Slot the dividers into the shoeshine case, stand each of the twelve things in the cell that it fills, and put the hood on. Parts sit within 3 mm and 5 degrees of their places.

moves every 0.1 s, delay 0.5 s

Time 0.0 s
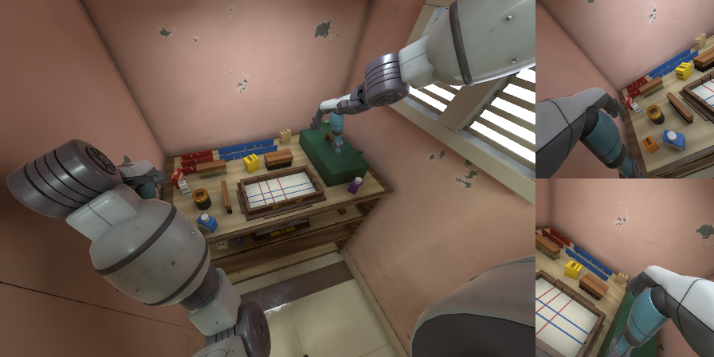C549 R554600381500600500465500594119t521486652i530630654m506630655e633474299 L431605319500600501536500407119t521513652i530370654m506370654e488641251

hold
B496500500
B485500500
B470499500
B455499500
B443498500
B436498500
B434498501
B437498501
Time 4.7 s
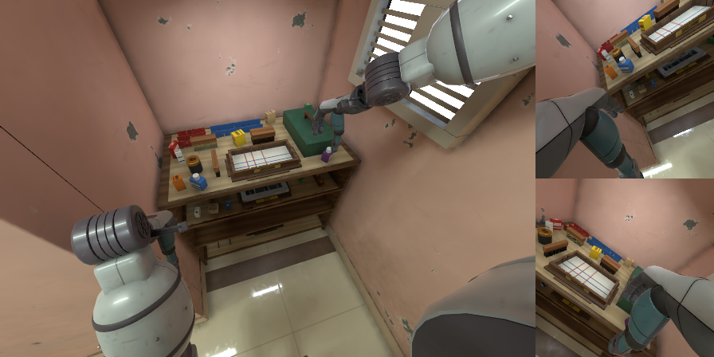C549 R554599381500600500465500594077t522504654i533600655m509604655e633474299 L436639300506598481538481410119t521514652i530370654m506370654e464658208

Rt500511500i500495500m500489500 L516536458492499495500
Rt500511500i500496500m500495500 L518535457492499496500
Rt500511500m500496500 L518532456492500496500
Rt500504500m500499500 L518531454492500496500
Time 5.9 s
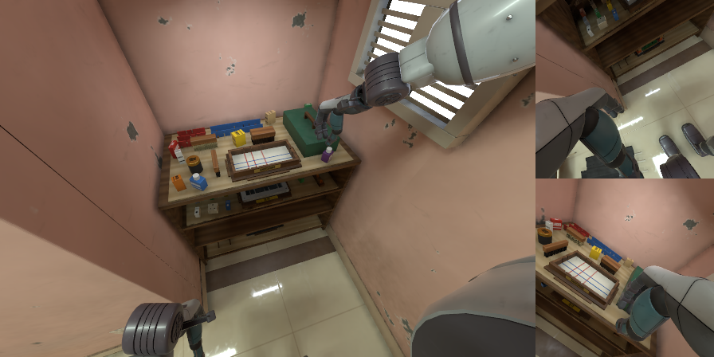C549 R554600381500600500465500594017t522537653i534574654m509574654e633474299 L457685246521583448533444424119t521514652i530370654m506370654e451647140

Rt500501500 L521513449492500496500
L519512452492499496500
L516509461493499496500
L511506473495500497500
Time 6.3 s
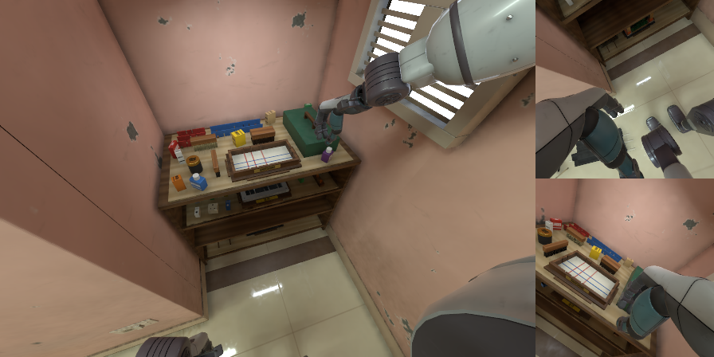C549 R554600381500600500465500594016t521539653i534576655m509575654e633474299 L464692229526576440530435431119t521514652i530370654m506370654e455640128

L505503486
L501501496
hold
hold
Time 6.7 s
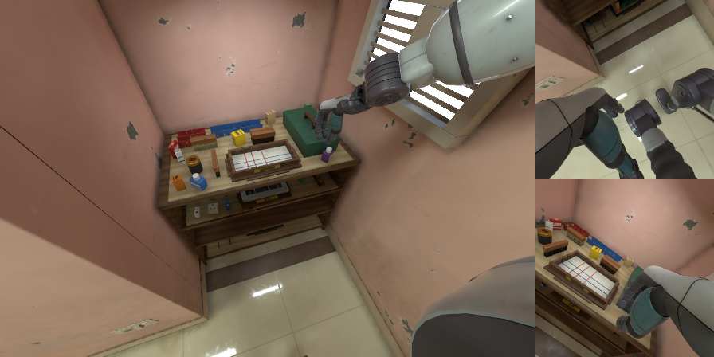C549 R554600381500600500465500594015t521540653i534576654m509575654e633474299 L473697206531566432527425440119t521514652i530370654m506370654e460628112

hold
B501500505
B503499516
B507498532
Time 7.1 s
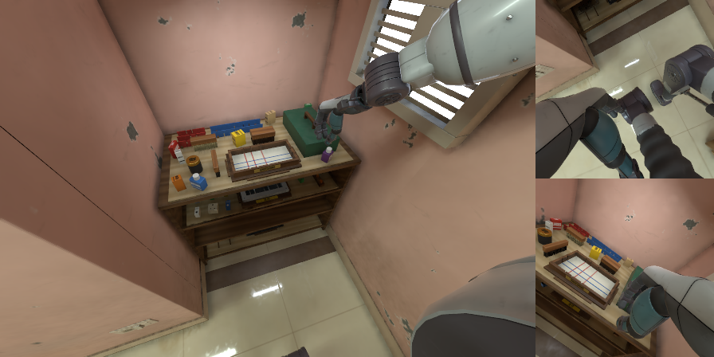C549 R554600381500600500465500594015t521540653i534576654m509575654e633474299 L475698200532563430525423442119t521514652i530370654m506370654e460626110

B510497548
B513496561
B514496570
B516496576
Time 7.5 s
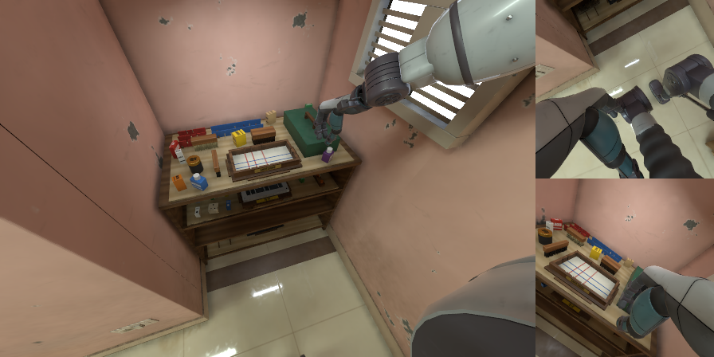C549 R554599381500600500465500594015t521540653i534576654m509575654e633474299 L475698201532564430525423442119t521514652i530370654m506370654e460626111

B516496579
B516496579
B515496574
B513496566
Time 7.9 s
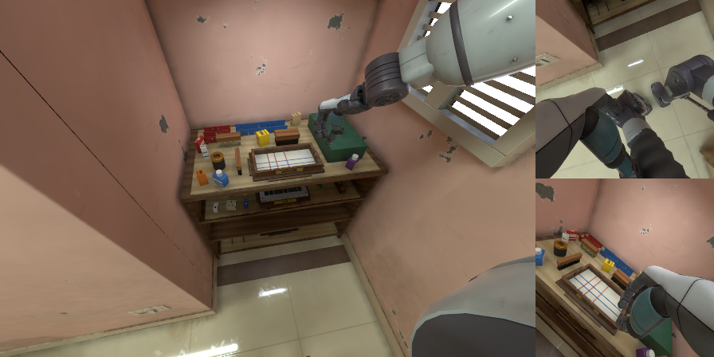C549 R554600381500600500465500594015t521540653i534576654m509575654e635474295 L475698200532563430525423442119t521514652i530370654m506370654e458626111

B511497555
B508498543
B506498527
B502499512
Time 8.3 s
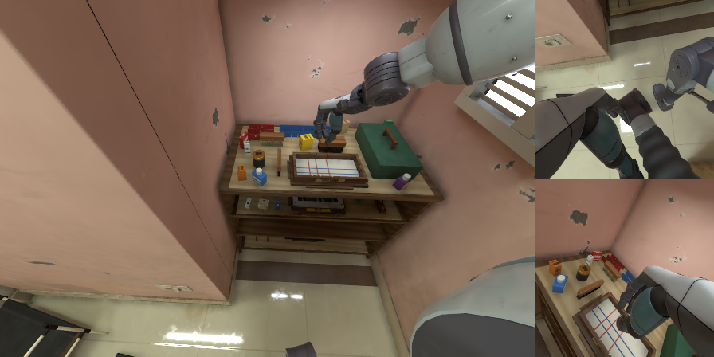C549 R554600381500600500465500594015t521540653i534576654m509575654e632473299 L475698200532563430525423442119t521514652i530370654m506370654e460626110

hold
hold
hold
hold
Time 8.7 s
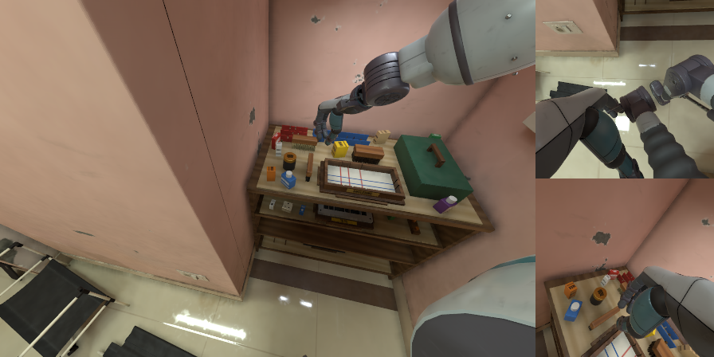C549 R554600381501600500465500594015t521540653i534576654m509576654e632473299 L475698200532563430525423442119t521514652i530370654m506370654e460626110

hold
hold
hold
hold
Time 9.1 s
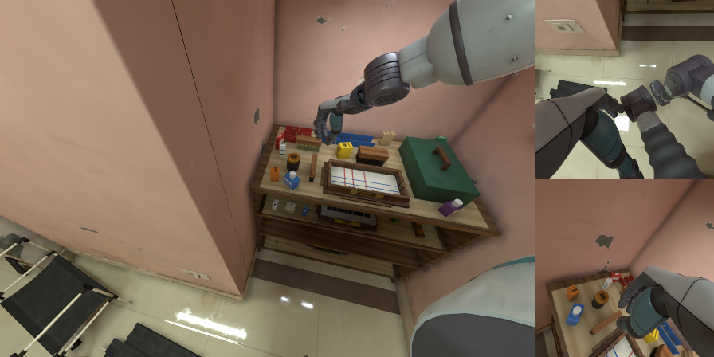C549 R554599381500600500465500594015t521540653i534576654m509575654e632474299 L475698201532563430525423442119t521514652i530370654m506370654e460626110

hold
R501499501
R504499503501501500500
R507497504e509506496
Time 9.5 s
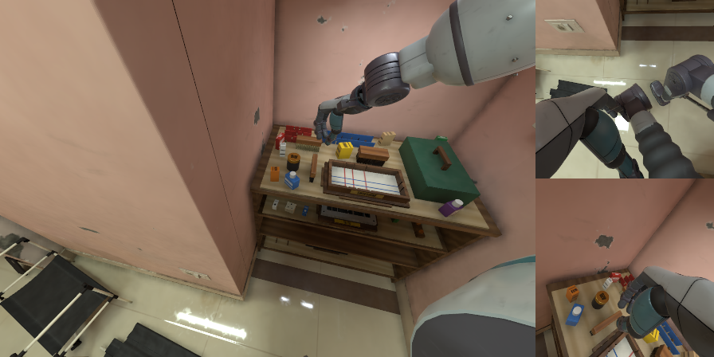C549 R554600381500600500465500594015t521540653i534576654m509575654e633474299 L475698200532563430525423442119t521514652i530370654m506370654e460626110

R510496505502502500500
R512495506503502500500
R514495507503503499500e516512492
R516494509503503499500e518514490
R518493510503504500500e521517489
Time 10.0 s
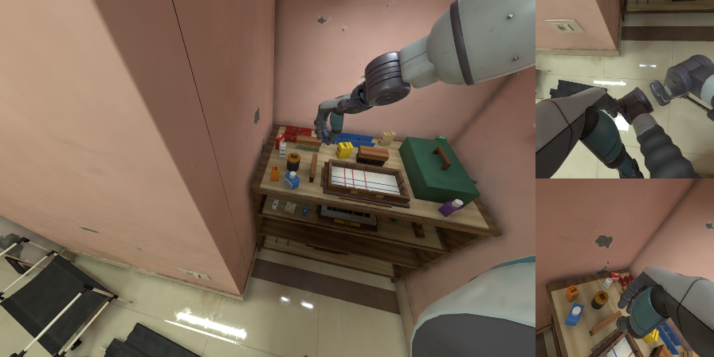C549 R554599382500600501465499594015t521540653i534576654m509575654e633474299 L475698200532563430525423442119t521514652i530370654m506370654e460626110

R521494510503504500500e522520488
R522493511504505499500e524523487
R523496510504505499500e524528488
R523495510504505499500e525529487
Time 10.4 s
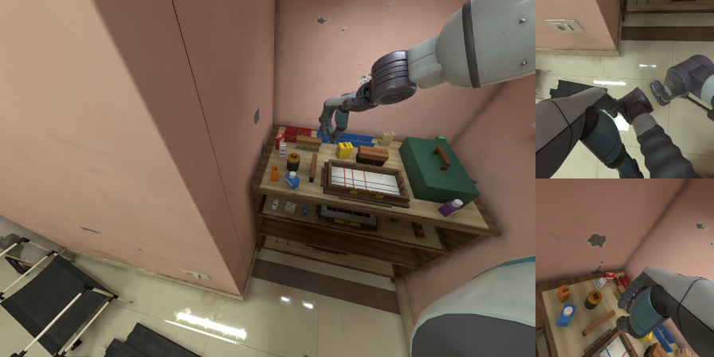C549 R559598384501600504468496595015t521540653i534576654m509575654e638478296 L475698200532563430525423442119t521514652i530370654m506370654e460626110

R524496510503505500500e524532487
R523498509503506500500e524536487
R522500508503506500500e523541488
R521501508502506499500e521543490
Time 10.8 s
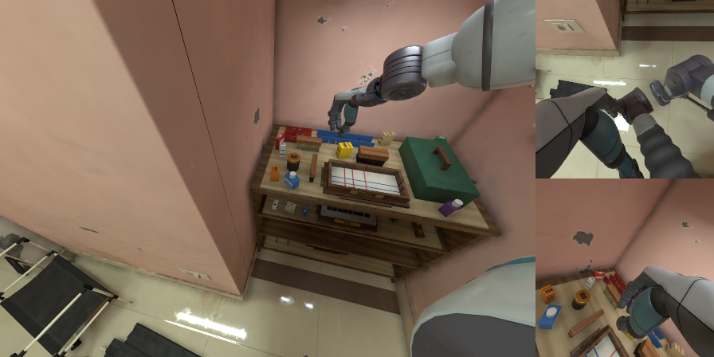C549 R567595388501600508473493596015t521540653i534576654m509575654e647485291 L475698200532563430525423442119t521514652i530370654m506370654e460626110

R519503508501505499500e518545492
R516505508501505500500e515548494
R513507507501505500500e513550495
R510508506500504500500e509550498
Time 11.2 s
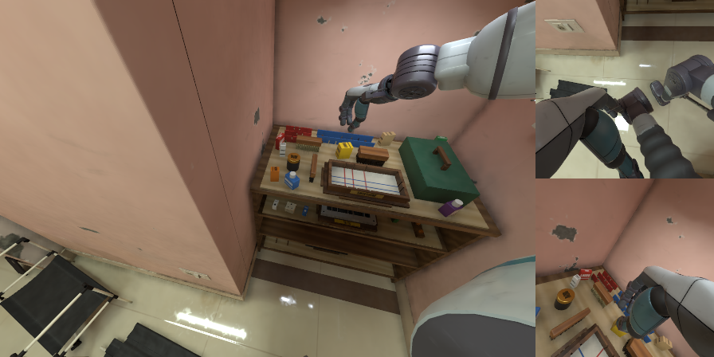C549 R577593393502599513481488597015t521540653i534576654m509575654e659502284 L475698200532563430525423442119t521514652i530370654m506370654e460626110

R507509506500504500500e507551498
R503510506499503500500e504552501
R498511505499503500500
R494510505498502501500e496552506
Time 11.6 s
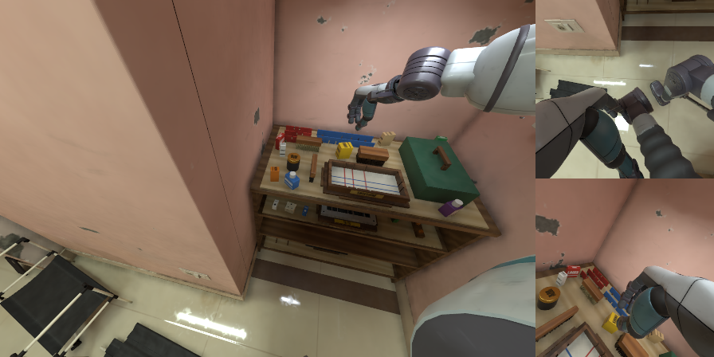C549 R584594395503599514488486598015t521540653i534576654m509575654e665516282 L475698200532563430525423442119t521514652i530370654m506370654e460626110

R490511505e492552508
R487510505498501500500e489547511
R484511504497500500500e486546513
R481508505497500501500e483543515
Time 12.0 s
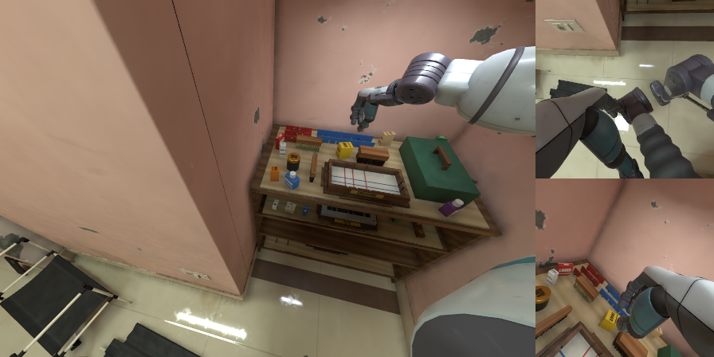C549 R587598398503599513493487599015t521540653i534576654m509575654e667540282 L475697200532563430525423442119t521514652i530370654m506370654e460626110

R479507505497499501500e481541515
R477506504498498500500e479537516
R476504504498498500500e479534516
R475503503498498500500e478530517
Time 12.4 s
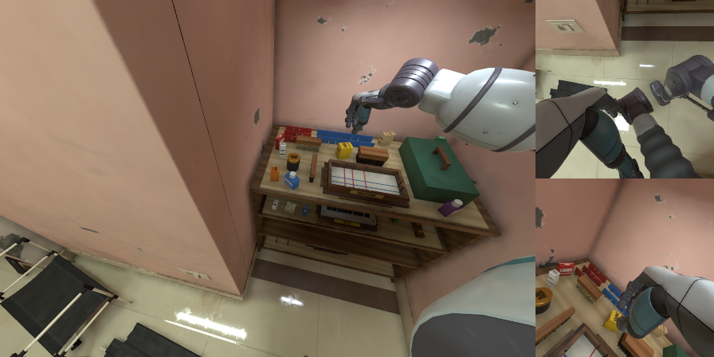C549 R583602400502599511495489599015t521540653i534576654m509575654e665556285 L475698200532563430525423442119t521514652i530370654m506370654e460626110

R475502502497498501500e477527517
R476500502498497500500e478523515
R477500502498497500500e479520515
R479499502498497500500e480517514
